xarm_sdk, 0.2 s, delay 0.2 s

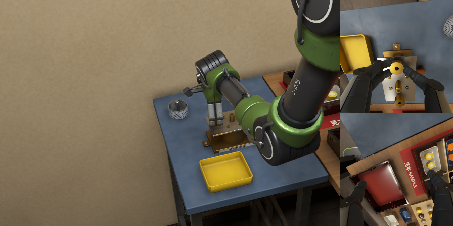R 587 71 195, 0 0 -100, 100 0 0, 126, tips 0 -75 146, 12 74 147, -12 74 147. L 560 431 99, -4 -1 -100, 99 14 -4, 20, tips 0 22 145, 12 -17 146, -12 -15 146. Base. Camera -459 370 965, 76 15 -63, 10 -99 -11
right.set_servo_cartesian([587.0, 71.3, 194.9, -179.8, 0.1, 90.0])
right.set_gripper_position(850)
right.move_thumb(0.0, -74.8, 145.6)
right.move_index(11.5, 73.6, 146.7)
right.move_middle(-11.5, 73.6, 146.7)
left.set_servo_cartesian([559.8, 431.4, 98.9, -177.9, 0.3, 97.9])
left.set_gripper_position(138)
left.move_thumb(0.0, 21.7, 144.7)
left.move_index(11.5, -16.8, 146.4)
left.move_middle(-11.5, -14.8, 146.3)
base.move(0.0, 0.0, 0.0)

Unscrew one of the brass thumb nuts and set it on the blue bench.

right.set_servo_cartesian([586.6, 71.3, 195.0, -179.9, 0.1, 90.0])
left.set_servo_cartesian([560.9, 432.4, 99.8, -178.8, -0.1, 104.4])
left.set_gripper_position(194)
left.move_thumb(0.0, 26.0, 144.5)
left.move_index(11.5, -22.2, 146.6)
left.move_middle(-11.5, -20.6, 146.6)
base.move(-0.1, 0.1, 0.0)
